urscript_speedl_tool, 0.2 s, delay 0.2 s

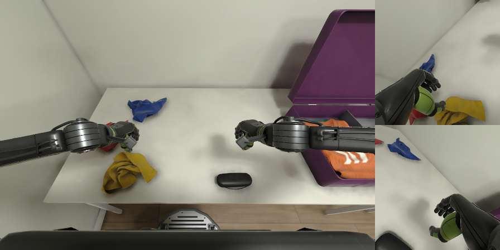R 210 468 285, 2 100 2, -17 -1 99, 34, tips 15 22 124, 21 71 125, 4 71 126, -12 71 122, -27 73 109. L -213 476 281, 0 100 -1, -17 -1 -98, 34, tips 15 -22 125, 21 -71 125, 4 -71 126, -12 -72 122, -27 -74 110. Base. Head 0 52. Camera 676, 0 79 62, 100 0 0

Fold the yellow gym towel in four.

speedl(in_tool([0.000, 0.000, 0.000, 0.00, 0.00, 0.00]), a=5) # right
rq_move(165) # right
set_thumb([0.000, 0.000, 0.000]) # right
set_index([0.000, 0.000, 0.000]) # right
set_middle([0.000, 0.000, 0.000]) # right
set_ring([0.000, 0.000, 0.000]) # right
set_little([0.000, 0.000, 0.000]) # right
speedl(in_tool([0.000, 0.000, 0.000, 0.00, 0.00, 0.00]), a=5) # left
rq_move(164) # left
set_thumb([0.000, 0.000, 0.000]) # left
set_index([0.000, 0.000, 0.000]) # left
set_middle([0.000, 0.000, 0.000]) # left
set_ring([0.000, 0.000, 0.000]) # left
set_little([0.000, 0.000, 0.000]) # left
set_base([0.002, 0.074, 0.00])
set_head([0.00, 0.00])
